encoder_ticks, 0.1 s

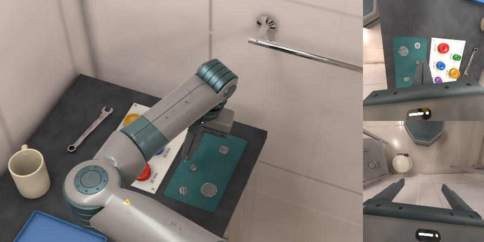R joints 110 5 -93 80 -70 92 -106, 598 73 227, 0 0 -100, 0 100 0, 128. L joints 100 95 -98 106 78 -100 33, 383 695 72, -10 23 -97, -37 89 25, 1. Torso joints 652. Camera -313 197 1191, 52 38 -76, 56 -83 -3
3299,2106,989,2953,1248,3099,846,128,3181,3125,939,3256,2932,910,2423,1,652

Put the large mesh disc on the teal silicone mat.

3300,2106,989,2954,1248,3099,847,128,3145,3061,914,3290,2905,917,2526,2,652
